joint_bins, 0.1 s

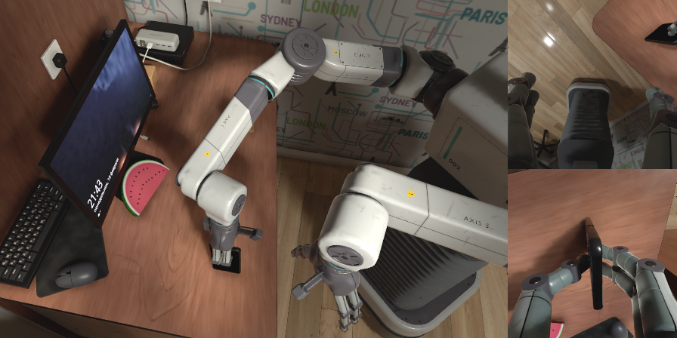R joints -58 145 61 65 -67 75 159, 721 -227 127, 6 6 -100, 70 71 9, 3, tips 0 -9 142, 12 11 144, -12 11 144. L joints 144 5 -113 72 133 -87 148, 646 -9 321, 0 0 -100, 0 -100 0, 126, tips 0 75 145, 12 -74 147, -12 -74 147. Torso joints 147. Camera 879 83 1020, -33 -44 -84, -83 56 3

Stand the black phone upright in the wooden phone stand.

128 128 128 128 128 128 128 0 128 129 128 128 127 128 128 127 128 128 128 128 128 128 128 128 255 128 128 128 128 128 128 128 128 128 128
